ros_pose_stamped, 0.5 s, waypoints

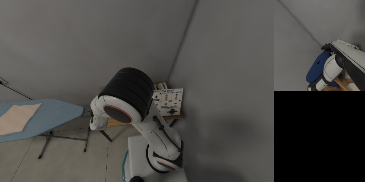R 503 206 406, 99 -1 -13, 1 -99 12, 136, tips 22 -22 169, 32 170 167, 5 161 174, -22 181 159, -49 163 134. Base. Camera 17 148 920, 64 -8 -76, -13 -99 0
pose: {position: {x: 0.5028, y: 0.2062, z: 0.4059}, orientation: {x: 0.750, y: 0.042, z: 0.658, w: 0.042}}
gripper: {position: 0.1363}
thumb: {thumb_x: 0.0217, thumb_y: -0.0221, thumb_z: 0.1689}
index: {index_x: 0.0316, index_y: 0.1696, index_z: 0.1667}
middle: {middle_x: 0.0048, middle_y: 0.1607, middle_z: 0.1741}
ring: {ring_x: -0.0218, ring_y: 0.1815, ring_z: 0.1592}
little: {little_x: -0.0490, little_y: 0.1633, little_z: 0.1339}
base: {forward: 0.0000, left: 0.0000, turn_left: 0.000}

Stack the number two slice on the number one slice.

pose: {position: {x: 0.4996, y: 0.2022, z: 0.3748}, orientation: {x: 0.722, y: 0.014, z: 0.691, w: 0.017}}
thumb: {thumb_x: 0.0220, thumb_y: -0.0156, thumb_z: 0.1711}
index: {index_x: 0.0315, index_y: 0.1691, index_z: 0.1670}
middle: {middle_x: 0.0057, middle_y: 0.1511, middle_z: 0.1757}
base: {forward: 0.0000, left: -0.0001, turn_left: 0.000}
